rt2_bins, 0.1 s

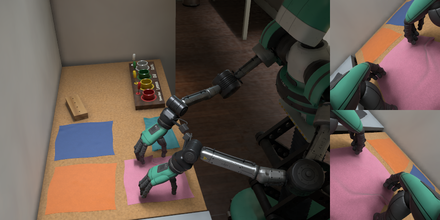R 633 55 824, 1 0 -100, 97 24 0, 68, tips 15 4 124, 21 87 125, 4 88 125, -13 91 122, -26 84 110. L 630 226 824, 1 -1 -100, -97 24 -1, 80, tips 15 1 124, 21 -94 125, 4 -94 125, -12 -95 122, -28 -96 107. Base. Camera 732 1127 1763, -11 -82 -56, -99 15 -1

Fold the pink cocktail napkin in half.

0 129 128 127 128 130 128 80 128 126 128 128 128 128 128 128 128 128 126 128 128 128 128 128 128 128 128 128 128 43 128 128 128 128 128 128 128 128 128 128 128 128 128 128 128 128 128 128
